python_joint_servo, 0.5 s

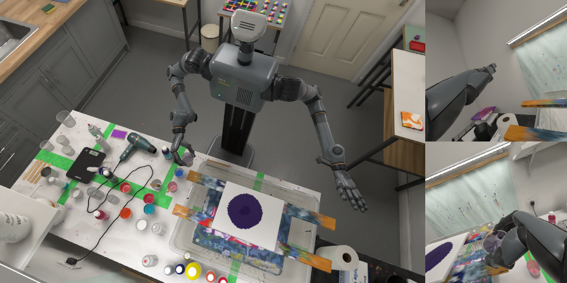R joints -18 43 -28 139 1 -33 92, 460 -97 344, 31 79 -52, 95 -31 11, 47, tips 17 12 124, 26 75 125, 6 76 125, -15 73 121. L joints -46 29 33 110 -53 2 120, 363 611 356, 73 17 -67, -49 -55 -67, 28, tips 58 -103 74, 33 -143 97, 6 -153 101, -22 -144 97. Torso joints 801. Base. Camera 804 178 1365, -42 -18 -89, -41 91 1
right.servo_j([-0.312, 0.747, -0.488, 2.428, 0.014, -0.571, 1.609])
right.gripper.move(0.047)
right.move_thumb(0.017, 0.012, 0.124)
right.move_index(0.026, 0.075, 0.125)
right.move_middle(0.006, 0.076, 0.125)
right.move_ring(-0.015, 0.073, 0.121)
left.servo_j([-0.804, 0.503, 0.584, 1.918, -0.933, 0.038, 2.086])
left.gripper.move(0.028)
left.move_thumb(0.058, -0.103, 0.074)
left.move_index(0.033, -0.143, 0.097)
left.move_middle(0.006, -0.153, 0.101)
left.move_ring(-0.022, -0.144, 0.097)
torso.move(0.801)
base.move(0.000, 0.000, 0.000)

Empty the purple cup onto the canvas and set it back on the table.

right.servo_j([-0.745, 0.318, -0.411, 2.191, -0.307, -0.193, 1.539])
right.gripper.move(0.033)
right.move_thumb(0.018, 0.025, 0.123)
right.move_index(0.025, 0.068, 0.124)
right.move_middle(0.006, 0.071, 0.124)
right.move_ring(-0.015, 0.072, 0.121)
left.servo_j([-0.804, 0.504, 0.583, 1.918, -0.934, 0.036, 2.086])
left.gripper.move(0.029)
left.move_ring(-0.022, -0.145, 0.097)
